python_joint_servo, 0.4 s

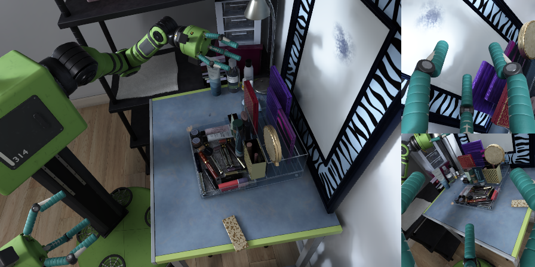R joints 23 29 -6 127 -79 67 -39, 412 -42 1132, 16 98 -7, 98 -15 14, 102. L joints -34 39 68 135 71 -46 159, 400 483 1140, 99 7 -11, 3 -94 -34, 56. Torso joints 722. Camera 772 -22 1619, -46 41 -78, 78 61 -14
right.servo_j([0.409, 0.511, -0.099, 2.211, -1.383, 1.172, -0.684])
right.gripper.move(0.102)
left.servo_j([-0.602, 0.678, 1.179, 2.361, 1.234, -0.801, 2.783])
left.gripper.move(0.056)
torso.move(0.722)

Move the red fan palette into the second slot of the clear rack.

right.servo_j([0.408, 0.510, -0.099, 2.209, -1.381, 1.173, -0.686])
left.servo_j([-0.255, 0.562, 1.000, 2.374, 0.849, -1.186, 3.050])
